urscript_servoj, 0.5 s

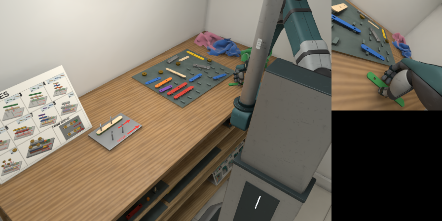R joints -47 54 109 -21 -2, 430 414 16, 3 0 -100, 66 75 2, 20, tips 15 30 125, 24 64 125, 7 64 126. Torso joints 719. Base. Camera -891 -110 924, 61 47 -64, 63 -77 3
servoj([-0.8176, 0.9499, 1.8960, -0.3746, -0.0383])
rq_move(203)
set_thumb([0.015, 0.030, 0.125])
set_index([0.024, 0.064, 0.125])
set_middle([0.007, 0.064, 0.126])
set_torso([0.719])
set_base([0.000, 0.000, 0.0000])

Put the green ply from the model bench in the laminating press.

servoj([-0.8173, 0.9517, 1.8960, -0.3765, -0.0385])
rq_move(229)
set_thumb([0.015, 0.033, 0.124])
set_index([0.024, 0.056, 0.125])
set_middle([0.007, 0.059, 0.125])
